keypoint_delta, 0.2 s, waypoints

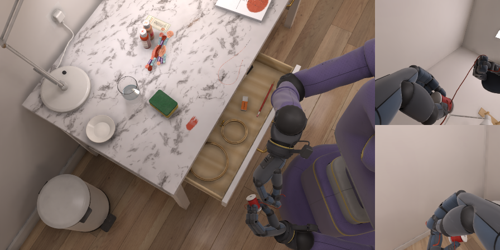R 153 891 119, 33 59 -73, -94 10 -34, 0, tips 17 41 105, 26 40 106, 7 40 106. L 117 999 115, -46 -38 80, 71 38 59, 8, tips 19 -27 105, 26 -50 107, 7 -50 107. Camera 1976, -7 94 34, 100 7 0

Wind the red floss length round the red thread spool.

R447496469520503515522505512t506537475i500475480m500485491 L500500500494497495506503504t499486496i500510495m500506497
